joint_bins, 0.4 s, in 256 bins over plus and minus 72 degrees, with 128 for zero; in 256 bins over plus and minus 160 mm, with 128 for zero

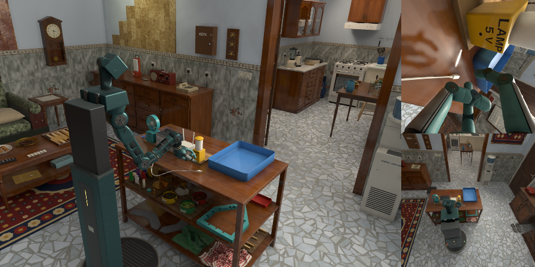R joints 21 17 106 7 -109 35, 543 -202 77, 58 -50 -64, 27 -62 73, 30, tips 0 30 107, 20 12 152, -14 8 152. Torso joints 643. Base. Camera -939 -1239 1040, 77 51 -39, 56 -83 3

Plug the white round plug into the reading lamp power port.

128 136 107 111 129 131 52 128 128 128 128 128 128 128 128 128 128 128 128 128
